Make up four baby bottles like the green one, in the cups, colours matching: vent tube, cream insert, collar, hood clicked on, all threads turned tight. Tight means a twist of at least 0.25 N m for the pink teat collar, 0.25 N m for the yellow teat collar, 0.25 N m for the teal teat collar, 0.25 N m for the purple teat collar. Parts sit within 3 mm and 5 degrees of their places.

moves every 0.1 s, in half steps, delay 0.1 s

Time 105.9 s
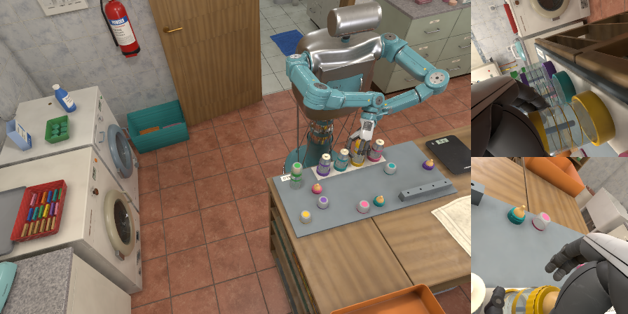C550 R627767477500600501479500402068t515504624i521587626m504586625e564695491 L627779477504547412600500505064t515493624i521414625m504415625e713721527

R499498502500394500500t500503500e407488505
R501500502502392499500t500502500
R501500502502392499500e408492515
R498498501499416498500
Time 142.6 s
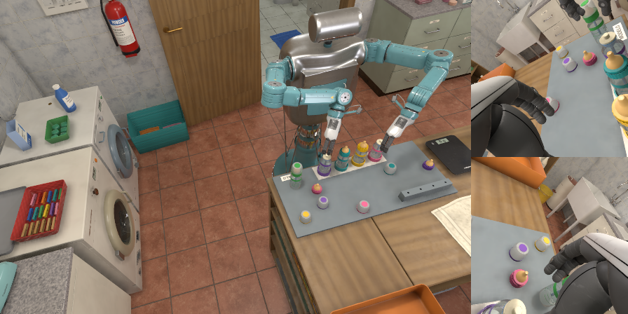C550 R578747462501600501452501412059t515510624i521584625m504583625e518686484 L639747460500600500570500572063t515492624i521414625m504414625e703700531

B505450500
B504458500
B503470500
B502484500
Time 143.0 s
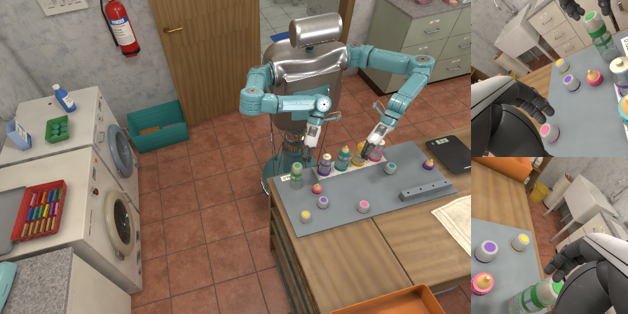C550 R558747455501600501452501412059t515510624i521584625m504583625e499686478 L619747453500600500569500572063t515492624i521414625m504414625e684700525

hold
hold
hold
hold
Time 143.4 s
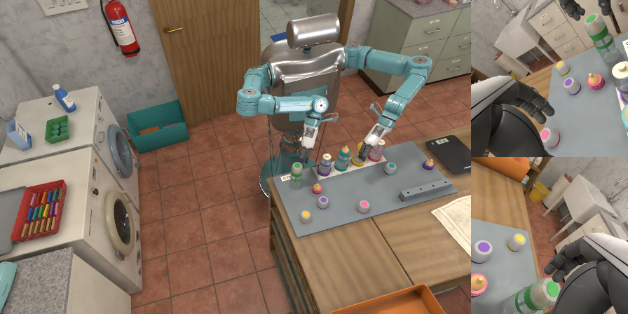C550 R559747456501600501452501412059t515510624i521584625m504583625e498686477 L620747453500600500569500572063t515492624i521414625m504414625e684700525

hold
hold
hold
R491494505 L484504496t500498500i500501500
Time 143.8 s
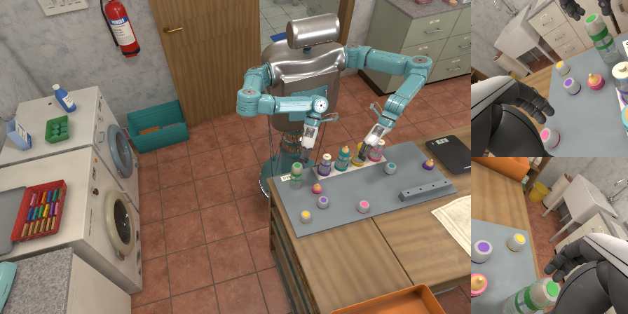C550 R559747456501600501452501412059t515510624i521584625m504583625e498686477 L620747453500600500569500572063t515492624i521414625m504414625e684700525

R479488508 L466508491500498500500t500488500i499508500m500504500
R465488515e465474517 L446522487500496500500t500498500i500503500m500502500
R452492523e457468523 L431534485500494500500t500488499i500508500m500505500
R442494528 L420546482500490500500t500504500i500498500m500501500
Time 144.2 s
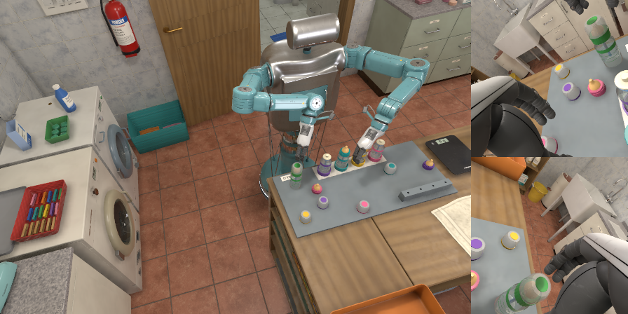C550 R550744459501600500452501412059t515510624i521584625m504583625e492682480 L607752450500600500567500574049t515483624i521420625m504418625e677701518

R434500530 L415552480500488500500m500499500
R437504527 L412554478498486501500m500498500
R448506522 L412554478498484501500m500499500e427516457
R465510517 L413554480498484501500e419518459
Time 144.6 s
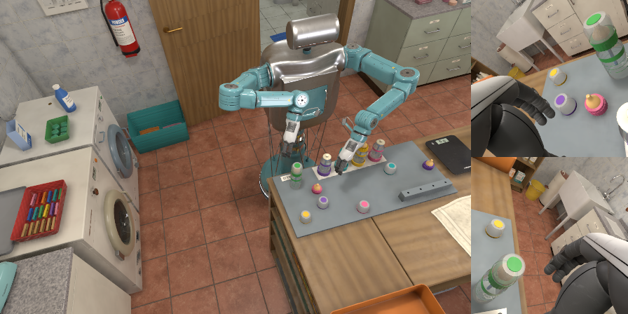C550 R539745464501600500452501412059t515510624i521584625m504583625e479683485 L591763446500600500560500580057t515489624i521417625m504417625e663704508

R478512511 L415556481500488500500e419526466
R489508503 L423554481500490500500e424528475
R496504501 L435548484498492501500
L453538489
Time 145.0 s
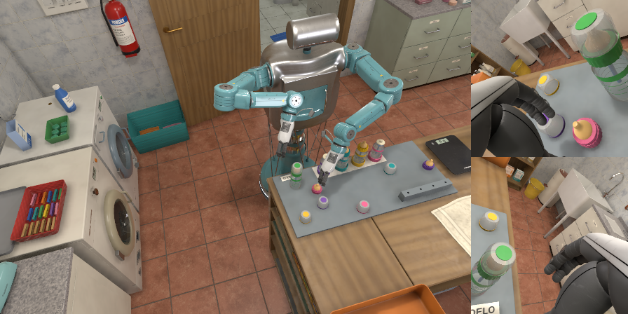C550 R535747466501600501452501412059t515510624i521584625m504583625e476684486 L573775442500600500553500585058t515489624i521417625m504417625e646710502

L471530494
L486516496500498500500
hold
hold
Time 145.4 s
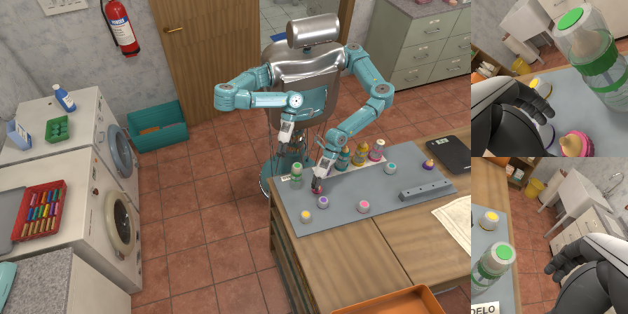C550 R535747466501600501452501412059t515510624i521584625m504583625e476684486 L570778441500600500552500586058t515489624i521417625m504417625e641713501

hold
hold
L500516500
L499534498
L500548500
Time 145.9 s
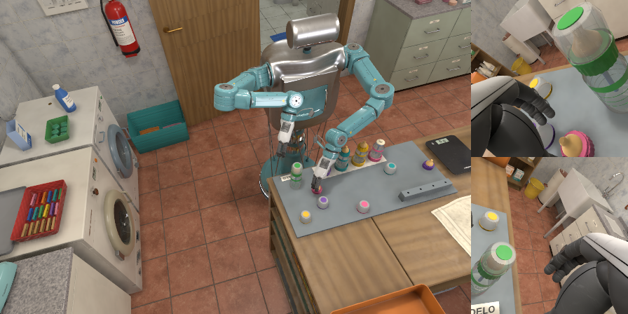C550 R536747466501600501452501412059t515510624i521584625m504583625e476684486 L570780441500600500552500586058t515489624i521417625m504417625e641715501

L500552500t500497500i500503500m500503500
L500548500t500495500i500505500m500505500
L500536500t500495500i500505500m500505500
L500518500t500495500i500505500m500505500
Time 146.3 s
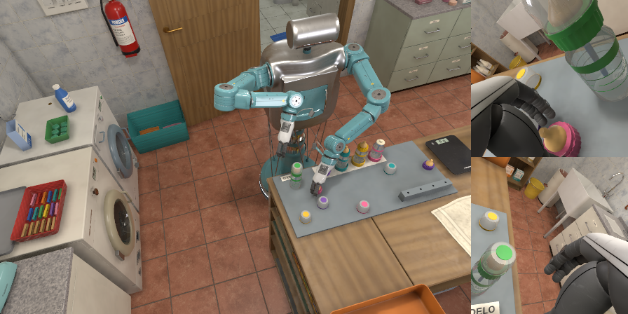C550 R536747466501600501452501412059t515510624i521584625m504583625e476684486 L570790441500600500552500586051t515486624i521420625m504420625e639721502

Lt500496500i500505500m500505500
Lt500496500i500505500m500505500
L500500500t500496500i500505500m500505500
Lt500499500i500501500m500501500
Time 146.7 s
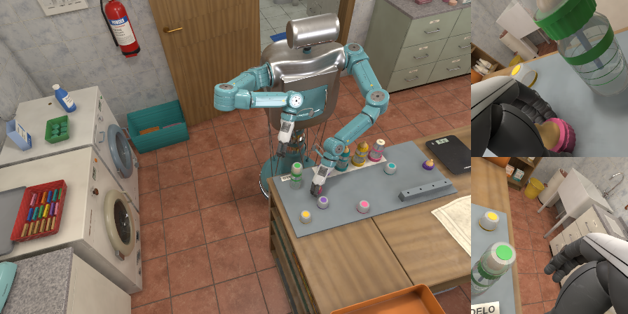C550 R536747466501600501452501412059t515510624i521584625m504583625e476684486 L570792441500600500552500586042t515483625i521426625m504426625e639722502

L500496500t500491498i500504499m500502499
L500480500t501483496i500509498m500504498e503482497
L502460499500498500500t501478495i500513497m500506498e510470497
L510436499500494500500t501480496m500507498e518458497
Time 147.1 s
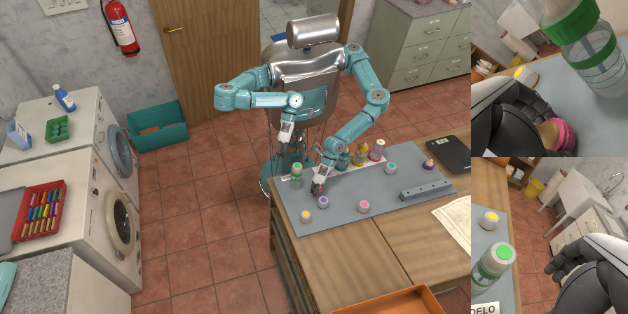C550 R536747466501600501452501412059t515510624i521584625m504583625e476684486 L570788441500600500551500586040t515480624i521426625m504425625e640719502

L522418496500490500500t501480496i499514497m500509498e525448499
L537408491500484500500
L553408488500480500500
L567414488500476500500
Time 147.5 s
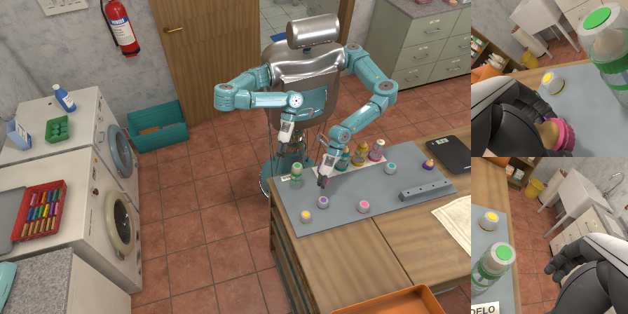C550 R535747466501600501452501412059t515510624i521584625m504583625e476685486 L578769439500600500542500591039t515481624i521427625m503426625e647707502

L579424485500472500500
L585430483502472499500e546456520
L589434482502474499500e544458522
L587438483500478500500e542464523
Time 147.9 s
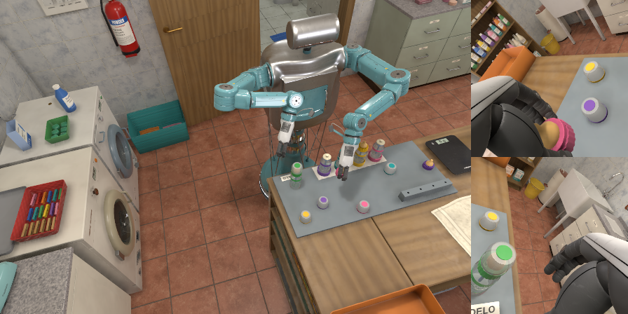C550 R535747466501600501452501412059t515510624i521584625m504583625e476684486 L598752436499600500520500598039t515481624i521427625m503426625e657698507

L585444483500482500500
L573456487499488498500
L557470489499492498500
L531496493
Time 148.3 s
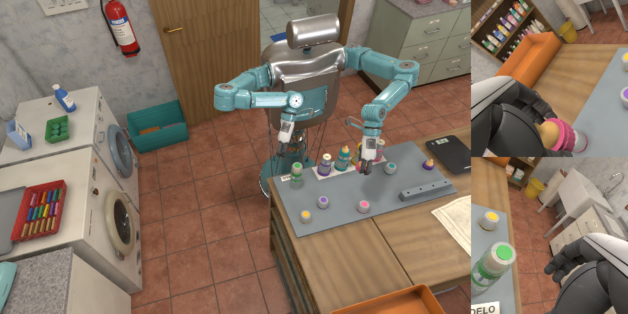C550 R536747466501600501452501412059t515510624i521584625m504583625e476685486 L612743433500600499512501599039t515481624i521427625m503426625e665694511

L513514496502498499500
L504516499
hold
hold
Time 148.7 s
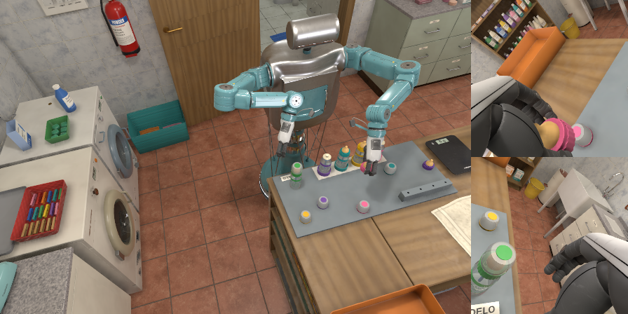C550 R536747466501600501452501412059t515510624i521584625m504583625e476685486 L613746433500600500512500599039t515481624i521427625m503426625e665695511

hold
R516490504501494502500t500498500i500502500m500503500
R534482509504488505500
R558486514504480507500
R579494518505474509500
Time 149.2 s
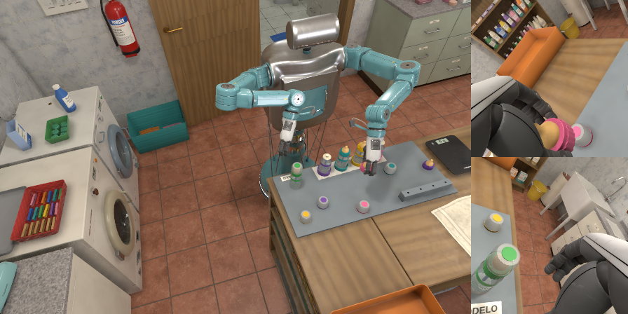C550 R540744467498600502457501410062t515509624i521585625m504586625e483682484 L613746433500600500512500599039t515481624i521427625m503426625e665695511

R585500520504468513500e589480476
R583502521504466513500e589478484
R577504521504466513500e582488488
R568506519504466513500e575496492
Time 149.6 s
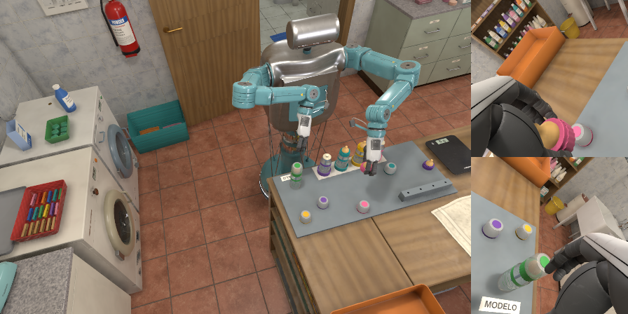C550 R558744472488599503480501402062t515508624i521586625m504586625e501678480 L613746433500600500512500599039t515481624i521427625m503426625e665695511

R561506517502464514500
R558504514500464515500
R555506515500466515500
R550506514498466515500
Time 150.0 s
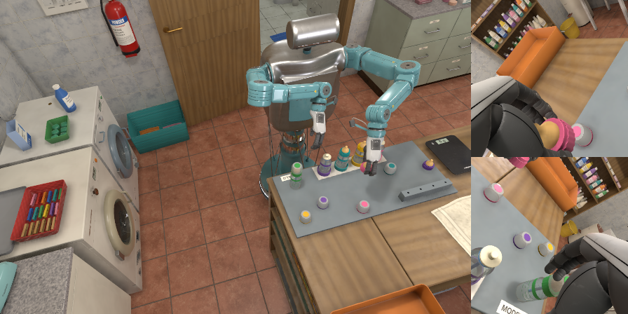C550 R571745475476597500506501400062t515508624i521586625m504586625e515678479 L613746433500600500512500599039t515481624i521427625m503426625e665695511

R548506515498464513500
R548506513498464513500
R544508514496466514500
R541506513494466514500
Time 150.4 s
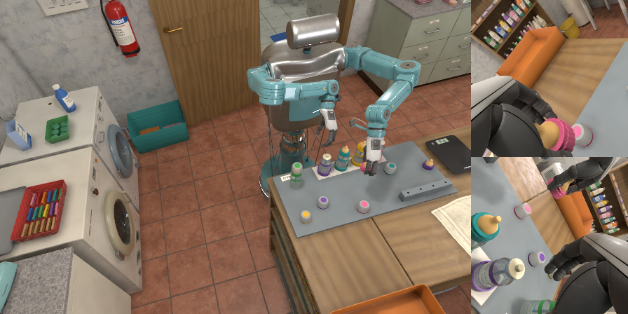C550 R582747478465593489534501406062t515508624i521586625m504586625e525678481 L613746433500600500512500599039t515481624i521427625m503426625e665695511

R542506515493464512500e539492513
R542506515493464512500 L500498500
R539506513493466512500 L500490500
R539506513491466511500e530516502 L501482502
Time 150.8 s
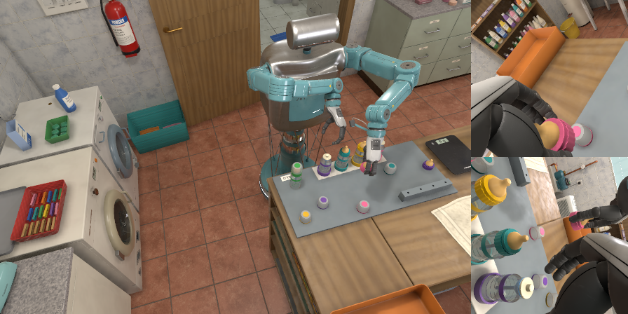C550 R589748481461589476555501416063t515508624i521586625m504586625e534677483 L613745433500600500512500599039t515481624i521427625m503426625e665695511

R539508513491464511500e528532496 L507484508498498501500
R538508514491464511500e519544488 L514490519498496501500
R538508514490466509500e519552488 L524496530500492500500
R538508514488466510500e520550490 L530498539500488500500
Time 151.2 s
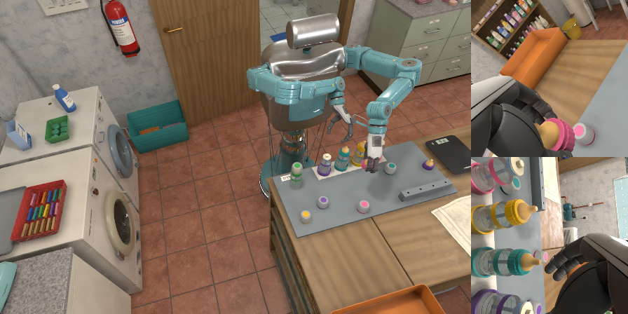C550 R598749483462583460575502434063t515508624i521586625m504586625e539686482 L615743436500600499510501600039t515481624i521427625m503426625e669693514

R538508514488466508500e519548494 L536504550502484499500
R540508515488464508500e515546494 L539506555502480499500
R538510514488464508500e513550494 L541508553500476500500e539492532
R539510513485466506500e513550496 L538508549500476500500e534490530
